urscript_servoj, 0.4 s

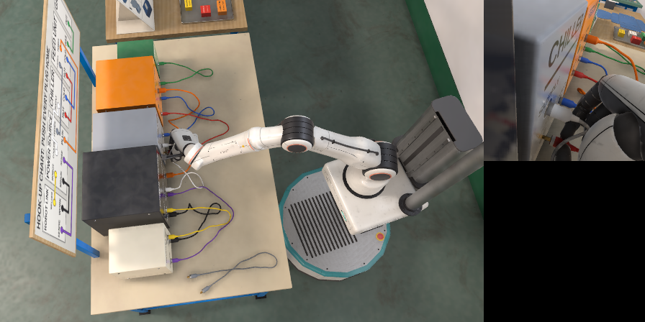R joints 23 56 76 128 -43 -34, 744 -412 42, 37 -8 -93, -20 -98 0, 0, tips 24 52 155, 26 79 157, 9 64 88, -14 62 79, -31 60 72. Torso joints 584. Base. Camera 733 342 1683, -15 -35 -93, -94 33 3
servoj([0.4060, 0.9769, 1.3209, 2.2360, -0.7444, -0.5949])
rq_move(255)
set_thumb([0.024, 0.052, 0.155])
set_index([0.026, 0.079, 0.157])
set_middle([0.009, 0.064, 0.088])
set_ring([-0.014, 0.062, 0.079])
set_little([-0.031, 0.060, 0.072])
set_torso([0.584])
set_base([0.000, 0.000, 0.0000])

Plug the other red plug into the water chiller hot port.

servoj([0.4052, 0.9845, 1.3054, 2.2482, -0.7503, -0.6053])
set_thumb([0.026, 0.066, 0.148])
set_index([0.029, 0.065, 0.149])
set_middle([0.009, 0.064, 0.089])
set_ring([-0.014, 0.061, 0.079])
set_base([0.000, 0.000, -0.0002])
